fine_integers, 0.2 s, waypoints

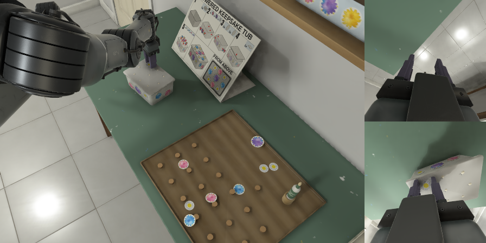R 614 -58 96, 0 0 -100, -57 -82 0, 31. L 448 223 155, 1 0 -100, -100 4 -1, 56. Base. Camera -177 -557 923, 54 24 -81, 39 -92 -1
61415,-5849,9596,29963,-9284,22,3090,44761,22329,15489,-21768,22587,-57,5554,0,0,0

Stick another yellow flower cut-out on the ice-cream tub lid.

61433,-5843,9616,29973,-9288,40,4789,44779,22321,15499,-21767,22587,-61,5554,4,6,0
